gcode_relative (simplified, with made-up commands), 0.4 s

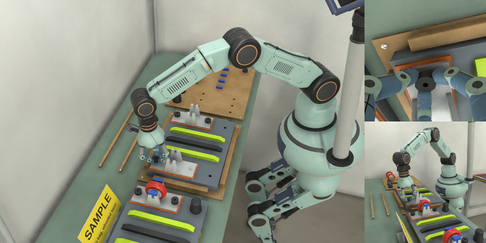R 531 240 55, -13 3 -99, -81 -58 9, 19, tips 0 -18 146, 15 9 147, -16 8 146. Base. Camera 384 1141 1074, 5 -73 -68, -100 -7 1

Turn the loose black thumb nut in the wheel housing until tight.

G91 G1 X0.0 Y0.0 Z0.0 A0.0 B0.0 C0.0 S24.5
M100 (thumb) 0.0 -14.9 5.0
M100 (index) 16.7 13.2 8.5
M100 (middle) -18.6 5.7 8.1
